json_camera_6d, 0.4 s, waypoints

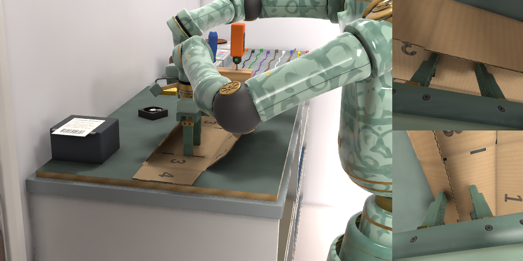R -5 -49 1442, 11 95 28, 96 -3 -27, 40. L -9 34 1331, -1 95 31, 24 -30 92, 64. Base. Camera 478, 1 -95 -31
{"right": {"position": [-0.005, -0.049, 1.442], "rotation": [0.246, -0.296, 0.923, 0.963, -0.032, -0.266], "gripper": 0.040}, "left": {"position": [-0.009, 0.034, 1.331], "rotation": [-0.972, -0.083, 0.222, 0.237, -0.301, 0.924], "gripper": 0.064}, "base": [0.000, 0.000, 0.000]}

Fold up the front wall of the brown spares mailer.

{"right": {"position": [-0.010, -0.050, 1.443], "rotation": [0.246, -0.303, 0.921, 0.962, -0.037, -0.269], "gripper": 0.040}, "left": {"position": [-0.010, 0.045, 1.333], "rotation": [-0.974, -0.076, 0.211, 0.224, -0.300, 0.927], "gripper": 0.064}, "base": [0.000, 0.000, 0.001]}
